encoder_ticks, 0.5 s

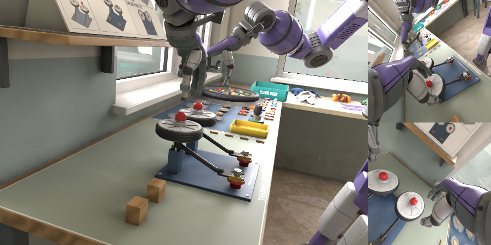R joints 36 37 -44 120 22 -82 44, 428 -118 236, 0 0 -100, 99 15 0, 59, tips 14 10 124, 23 84 125, 6 84 125, -10 41 65. L joints 72 49 -79 94 103 -58 -58, 420 130 236, 1 0 -100, 1 100 0, 60, tips 15 -9 124, 23 -84 125, 7 -84 125, -10 -41 66. Torso joints 534. Base. Camera 231 756 349, 29 -92 -27, -94 -33 10
2460,2469,1553,3410,2296,1113,2548,59,14,10,124,23,84,125,6,84,125,-10,41,65,2865,2610,1152,3116,3217,1384,1391,60,15,-9,124,23,-84,125,7,-84,125,-10,-41,66,534,0,0,2048

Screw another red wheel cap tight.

2388,2713,1609,3468,2545,1345,2328,60,15,10,124,23,84,125,6,84,125,-10,41,65,2787,2822,1166,3270,3196,1503,1480,60,15,-9,125,23,-84,125,7,-85,125,-10,-41,66,534,0,0,2048
